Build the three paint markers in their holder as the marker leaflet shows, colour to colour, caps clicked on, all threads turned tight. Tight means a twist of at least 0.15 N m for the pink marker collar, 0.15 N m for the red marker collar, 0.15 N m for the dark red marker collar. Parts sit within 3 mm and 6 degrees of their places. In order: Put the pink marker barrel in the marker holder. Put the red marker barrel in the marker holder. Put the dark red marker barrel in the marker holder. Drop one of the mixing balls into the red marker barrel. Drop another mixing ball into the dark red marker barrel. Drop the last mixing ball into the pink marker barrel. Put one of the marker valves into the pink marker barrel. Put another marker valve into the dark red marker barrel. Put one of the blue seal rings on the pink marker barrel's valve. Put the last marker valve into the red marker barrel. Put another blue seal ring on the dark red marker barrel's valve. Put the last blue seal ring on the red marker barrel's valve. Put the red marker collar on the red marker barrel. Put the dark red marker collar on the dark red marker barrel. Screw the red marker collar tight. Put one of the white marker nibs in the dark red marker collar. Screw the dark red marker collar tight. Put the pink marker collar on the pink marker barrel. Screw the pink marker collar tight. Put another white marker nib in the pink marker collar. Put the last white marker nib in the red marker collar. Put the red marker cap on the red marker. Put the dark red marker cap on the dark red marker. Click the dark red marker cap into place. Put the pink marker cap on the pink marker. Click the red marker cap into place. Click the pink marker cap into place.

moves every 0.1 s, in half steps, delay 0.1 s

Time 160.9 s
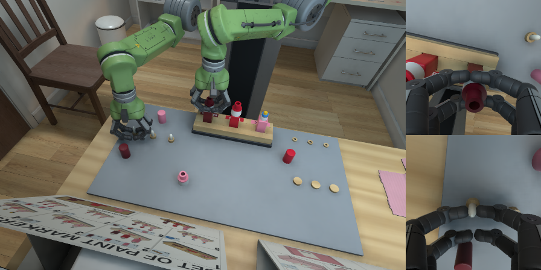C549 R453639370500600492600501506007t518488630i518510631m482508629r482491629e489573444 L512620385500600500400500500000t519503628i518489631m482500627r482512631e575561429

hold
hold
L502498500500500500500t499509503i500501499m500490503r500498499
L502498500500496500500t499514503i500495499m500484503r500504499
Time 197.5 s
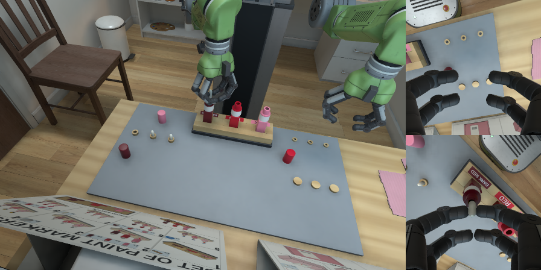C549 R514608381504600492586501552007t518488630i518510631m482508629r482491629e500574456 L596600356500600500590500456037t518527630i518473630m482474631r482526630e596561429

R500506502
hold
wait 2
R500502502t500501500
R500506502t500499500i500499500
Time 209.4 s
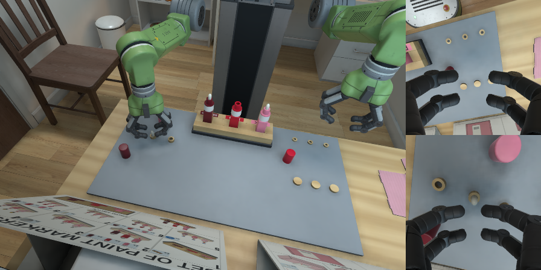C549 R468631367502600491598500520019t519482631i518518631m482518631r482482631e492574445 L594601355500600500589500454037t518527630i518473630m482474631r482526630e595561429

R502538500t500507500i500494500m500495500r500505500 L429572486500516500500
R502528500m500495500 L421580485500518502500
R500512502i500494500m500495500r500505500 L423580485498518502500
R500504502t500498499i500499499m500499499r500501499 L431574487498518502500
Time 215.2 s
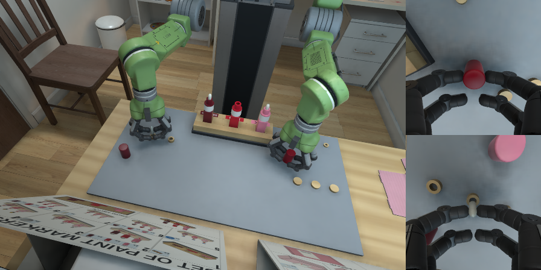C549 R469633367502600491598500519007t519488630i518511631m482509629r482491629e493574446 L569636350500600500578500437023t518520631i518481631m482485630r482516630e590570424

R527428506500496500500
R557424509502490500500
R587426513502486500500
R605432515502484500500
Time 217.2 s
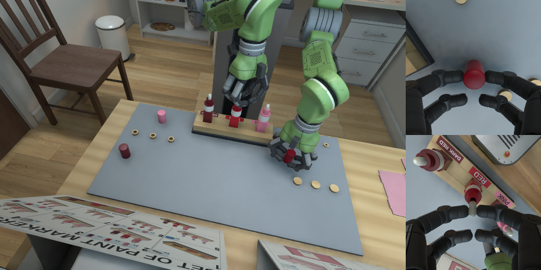C549 R535604376504600493586500552007t519488630i518511631m482509629r482491629e506570447 L569636350500600500578500437023t518520631i518481630m482485630r482516630e590571424

R502508502
R502516502
R502520502
R500516502
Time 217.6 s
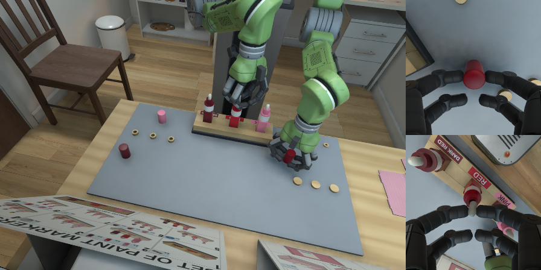C549 R535607376504600493586500552007t519488631i518511630m482509629r482491629e505571448 L569636350500600500578500437023t518520631i518481630m482485630r482516630e590571424

R500510502
hold
hold
hold
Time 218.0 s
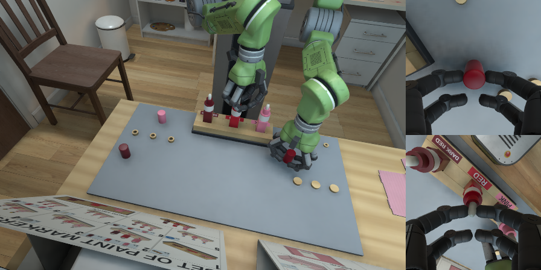C549 R535609376504600493586500551007t519488631i518511630m482509629r482491629e505571448 L569636350500600500578500437023t518520631i518481630m482485630r482516630e590571424

R500502502t500501500i500499500
R500506502t500500499i500499500
R500506502t500499500i500501500m500501500r500499500
Rt500498500i500502500m500502500r500498500
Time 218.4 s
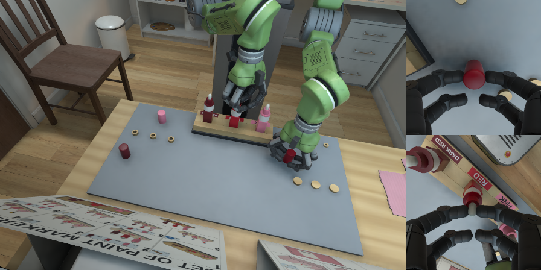C549 R535610376504600493586500552007t519487631i518511631m482509629r482491629e505572449 L569636350500600500578500437023t518520631i518481630m482485630r482516630e590571424

R500498502t500497500i500503500m500503500r500497500
R500496502t500497500i500503500m500504500r500496500
R500494502i500503500m500504501r500496501
R500490502m500504501
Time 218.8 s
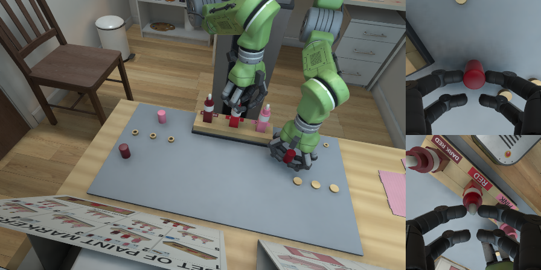C549 R535609376504600493586500552013t519484631i518514631m482512629r482488629e505572449 L569636350500600500578500437023t518520631i518481630m482485630r482516630e590571424

R500474502r500497501
R498460502t500499500i500502500m500503501r500497501
R494458499t500493500i500508500m500508501r500492501
R482468496t500490500i500511500m500511500r500489500
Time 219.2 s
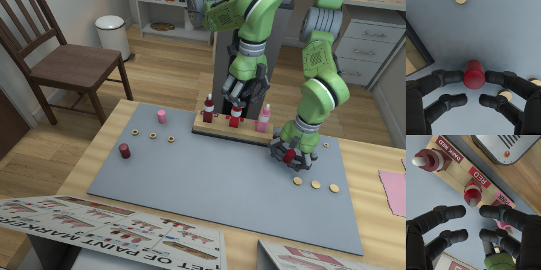C549 R535604376504600493586500552017t519483631i518516631m482516630r482484630e506571448 L569636350500600500578500437023t518520631i518481630m482485630r482516630e590571424

R454490486502504502500
R425510477502510502500r500494500
R401526468502512502500
R389532465504512501500
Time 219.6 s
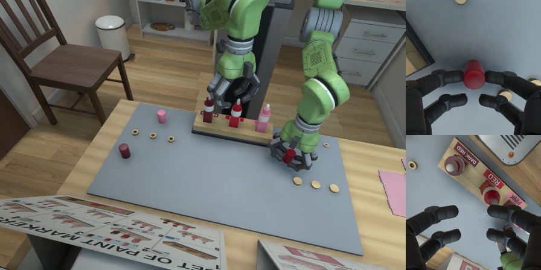C549 R524603373503600493588500548036t519474631i518526631m482526630r482474630e504569446 L569636350500600500578500437023t518520631i518481630m482485630r482516630e590571424

R384534462504514501500
R386534462502514502500
R385534464502514502500
R385534464502514502500
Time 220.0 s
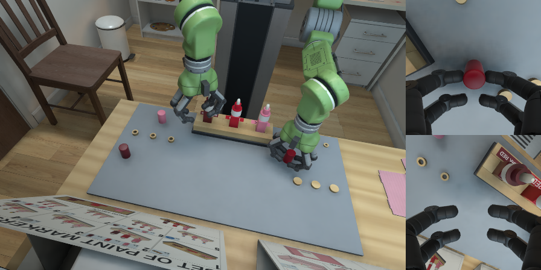C549 R500610365502600496592499540037t519474631i518526631m482526630r482474631e499570442 L569636350500600500578500437023t518520631i518481630m482485630r482516630e590571424

R386534462502514502500
R384534462501514504500
R384534462501514504500
R386534462502514502500
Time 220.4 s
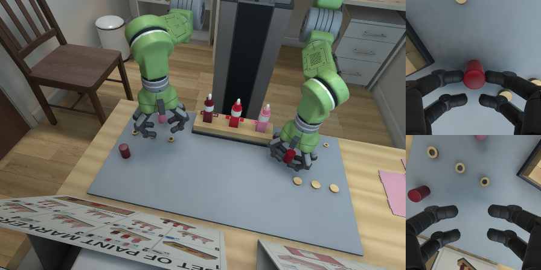C549 R476618357501600498595499530037t519474631i518526631m482526630r482474631e493568434 L569636350500600500578500437023t518520631i518481630m482485630r482516630e590571424

R391532463502514502500
R401530468502512502500
R429532478500508502500
R462530487500504502500
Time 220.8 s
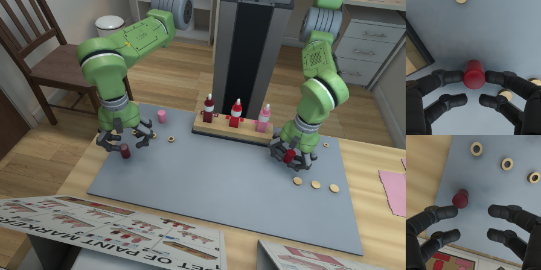C549 R454625350501600500598499522037t519474631i518526631m482526630r482474631e483562423 L569636350500600500578500437023t518520631i518481630m482485630r482516630e590571424

R489518495
hold
hold
hold
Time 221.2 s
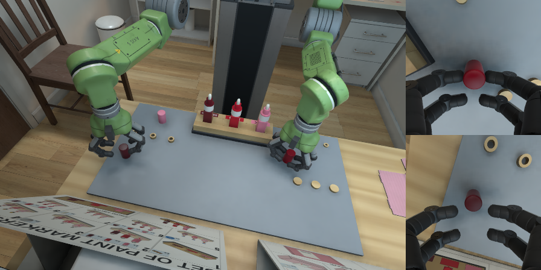C549 R451628348500600500598500521037t519474631i518526631m482526630r482474631e481560420 L569636350500600500578500437023t518520631i518481630m482485630r482516630e590571424

hold
hold
R502498500
hold
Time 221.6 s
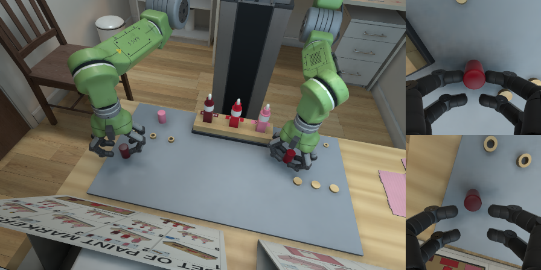C549 R451628348500600500598500521037t519474631i518526631m482526630r482474631e481561420 L569636350500600500578500437023t518520631i518481630m482485630r482516630e590571424

hold
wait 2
R500502502
R500518502500502502500
R501536504t500504500i500497500m500498500r500503500
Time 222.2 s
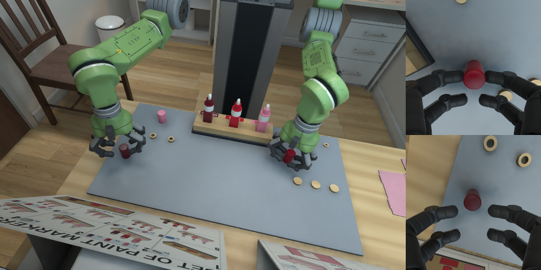C549 R452628348500600500598500521037t519474631i518526631m482526630r482474631e481561420 L569636350500600500578500437023t518520631i518481630m482485630r482516630e590571424

R501538504500502500500t500507500i500495500m500495500r500505500
R500528502t500506500i500495500r500505500
R500514502i500495500m500495500r500505500
Ri500495500m500495500r500505500
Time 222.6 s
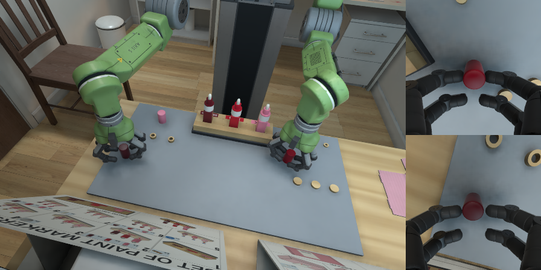C549 R451635348500600500598500519027t519479631i518523631m482523630r482477631e480560419 L569636350500600500578500437023t518520631i518481630m482485630r482516630e590571424

Rt500501500
Rt500498499i500499499m500499499r500501499
Rt500500498i500496498m500497498r500503498
Rt500503497i500493496m500495497r500506496
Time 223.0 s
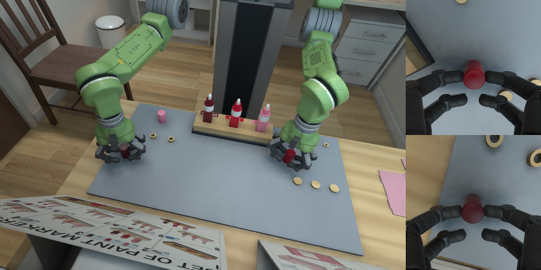C549 R451636349500600500598500519025t519479631i518520631m482518630r482482630e481561419 L569636350500600500578500437023t518520631i518481630m482485630r482516630e590571424

Rm500494498r500506497
Rt500506498i500492497m500494498r500507498
Rt500506499m500495499
Rt500507499i500492498
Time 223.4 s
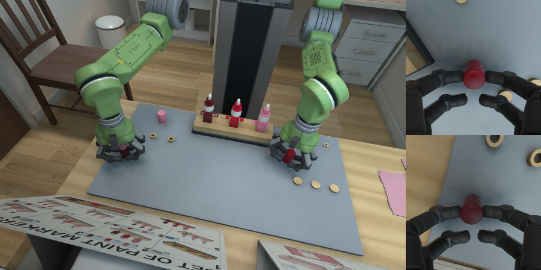C549 R451636349500600500598500519022t519480629i518517629m482512627r482489627e481561419 L569636350500600500578500437023t518520631i518481630m482485630r482516630e590571424

R502496502t500505499i500493498m500499501r500501501
R505484503t500504499i500494499m500502502r500498502
R515468507t500502499i500495498m500503502r500497502
R540454521i500496499m500504502r500496502
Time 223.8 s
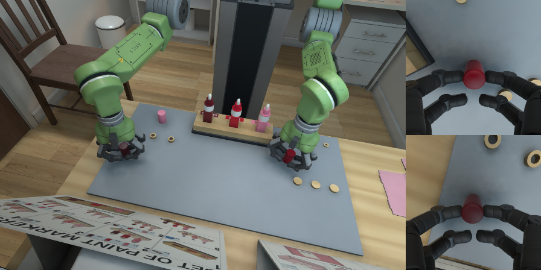C549 R452634349500600500598500519022t519481631i518518631m482511628r482489628e481561420 L569636350500600500578500437023t518520631i518481630m482485630r482516630e590571424

R567444538
R590434549t500502499i500497499m500503501r500497501
R599428551
R605426554t500501499
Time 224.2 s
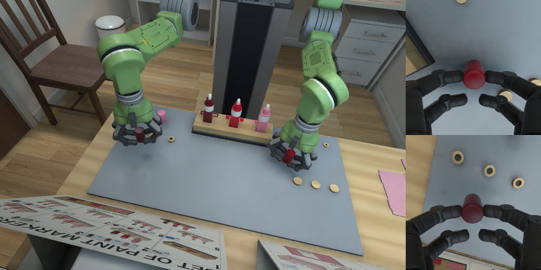C549 R466622356499600499598501519022t519480631i518518631m482515630r482486630e488566429 L569636350500600500578500437023t518520631i518481630m482485630r482516630e590571424

R607426555m500501500
R605426554
R605426554r500499501e528482539 Le500502498
R605426554t499501500i500498499
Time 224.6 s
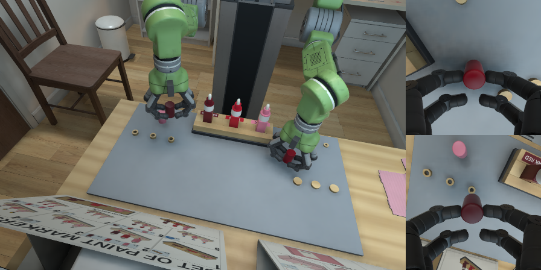C549 R487607367499600499598501519023t519480630i518518631m482516630r482485630e495569440 L569636350500600500578500437023t518520631i518481630m482485630r482516630e590571424

R603428554m500501500
R595436550500500498500e516438540 Le500502498
R581446543e511438535 Le500504498
R553474528e505464522 Le500504498
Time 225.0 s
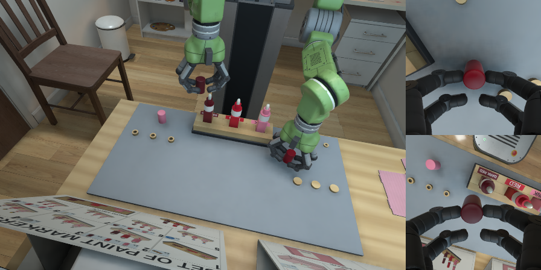C549 R507593377499600499598501519023t518479631i518518631m482517630r482484631e500560449 L569636350500600500578500437023t518520631i518481630m482485630r482516630e590571424

R527500516
R511510507
hold
hold
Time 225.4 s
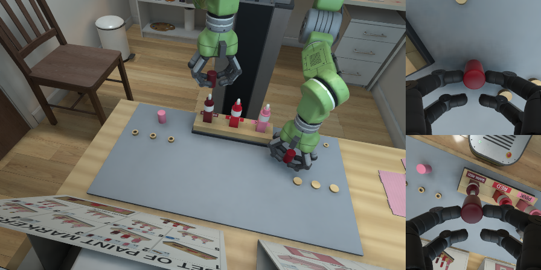C549 R513592380500600499598501519023t518479631i518518631m482517630r482484631e501556452 L569636350500600500578500437023t518520631i518481630m482485630r482516630e590572424

hold
hold
hold
R500500502
hold
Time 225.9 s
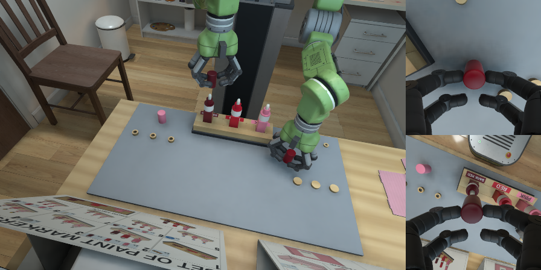C549 R513592380500600499598500519023t518479631i518518631m482517630r482484631e501556452 L569636350500600500578500437023t518520631i518481630m482485630r482516630e590572424

R499500504
hold
hold
hold
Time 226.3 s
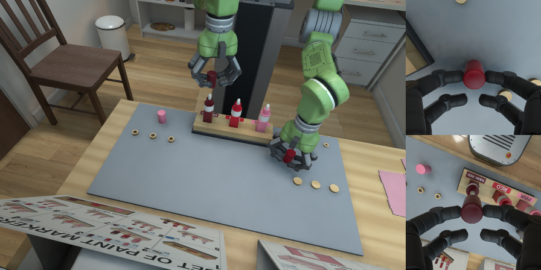C549 R513592380500600499598500519023t518479631i518518631m482517630r482484631e501556452 L569636350500600500578500437023t518520631i518481630m482485630r482516630e590572424

R500518502504500501500
R498538502508500502500e501508494
R498552502e500510502
R500554502e498512508
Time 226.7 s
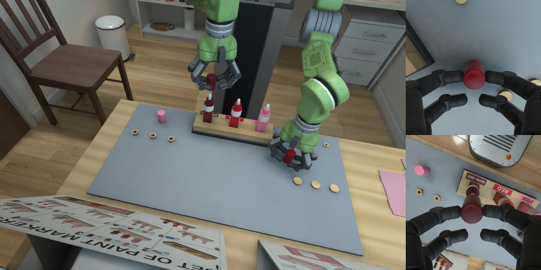C549 R512596380499600502598500519023t518479631i518518631m482517630r482484631e501557451 L569636350500600500578500437023t518520631i518481630m482485630r482516630e590572424

R501544504
R501528504
hold
R500502500
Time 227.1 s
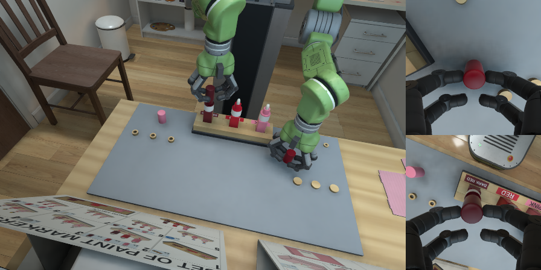C549 R512605381499600503598500519023t518479631i518518631m482517630r482484631e501560453 L569636350500600500578500437023t518520631i518481630m482485630r482516630e590572424

hold
hold
R500508502
R499514504
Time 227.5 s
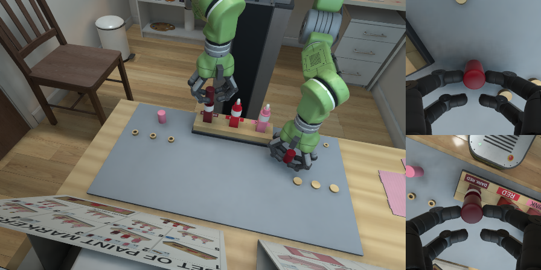C549 R512606380499600503598500519023t518479631i518518631m482517630r482484631e501560453 L569636350500600500578500437023t518520631i518481630m482485630r482516630e590572424

R500514502t500501500i500499500
R500508502t500499500i500501500
R500504502t500498500i500502500m500502500r500498500
Rt500497500i500502500m500503500r500497500
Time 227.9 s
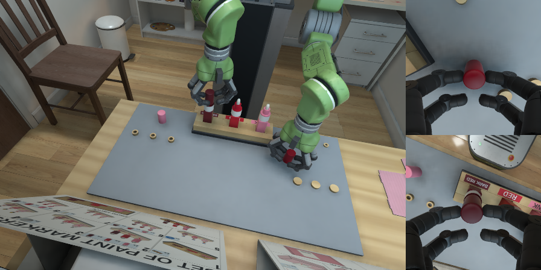C549 R512608380499600503598500519024t518479631i518519631m482517630r482484631e501561453 L569636350500600500578500437023t518520631i518481630m482485630r482516630e590572424

R502498502t500497500i500503500m500504500r500496500
R502494502t500497500i500504500m500504500r500496500
R500484502t500499499m500504500r500495500
R498474502r500496500
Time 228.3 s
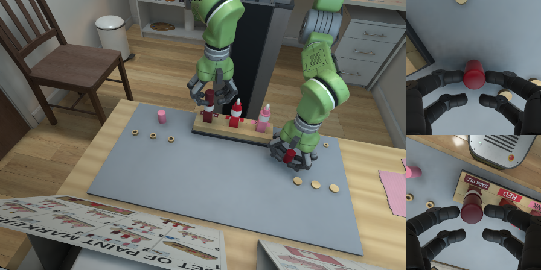C549 R512608380499600503598500519030t518475631i518522631m482520630r482481631e501561453 L569636350500600500578500437023t518520631i518481630m482485630r482516630e590572424

R498472502t500501500m500502501
R500474502t500506500i500496499m500498501r500503500
Rt500507500i500494499m500496500r500505500
Rm500495500
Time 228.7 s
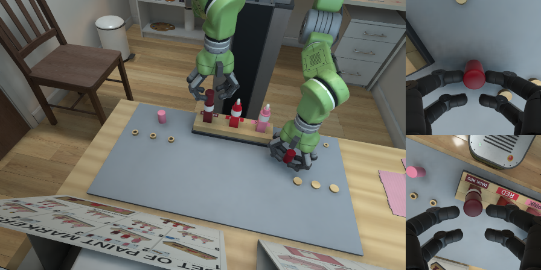C549 R512603380499600503598500519031t518477631i518523631m482523631r482478631e501559453 L569636350500600500578500437023t518520631i518481630m482485630r482516630e590572424

R500502502i500495500m500495500r500505500
Rt500502500i500495500m500495500r500505500
Ri500495500m500495500r500505500
R500500502t500503500i500495500m500495500r500505500
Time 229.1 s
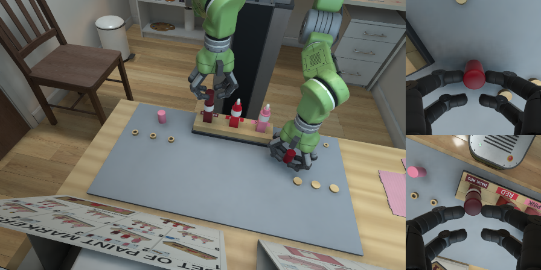C549 R512603380499600503598500519018t518482630i518517631m482517631r482484631e501559453 L569636350500600500578500437023t518520631i518481630m482485630r482516630e590572424

Rt500503500i500495500m500495500r500505500
R500502502t500504500i500495500m500495500r500505500
Rt500504500i500495500m500495500r500505500
R502502502t501504500i500495500m500495500r500505500
